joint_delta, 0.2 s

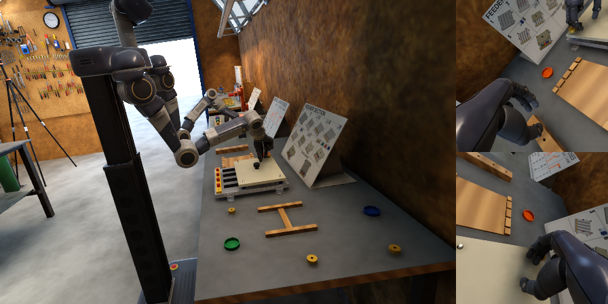R joints -35 29 23 75 18 -77 -52, 507 36 77, 1 0 -100, 44 90 0, 32, tips 15 21 124, 24 72 125, 5 65 123, -10 40 66, -21 39 60. L joints 52 13 -12 109 34 -98 -47, 403 348 143, 0 0 -100, -94 34 0, 27, tips 15 -26 124, 24 -68 126, 6 -68 125, -10 -41 66, -21 -39 59. Torso joints 715. Base. Camera 344 -1095 519, 1 94 -33, 99 -5 -14

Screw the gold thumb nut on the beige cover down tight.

R506534489446502504478505t500500500i500501500m502510503r500501499l500500500 L499503500496500501501499t500500500i500500500m500500500r500500499l500500500 B500500500
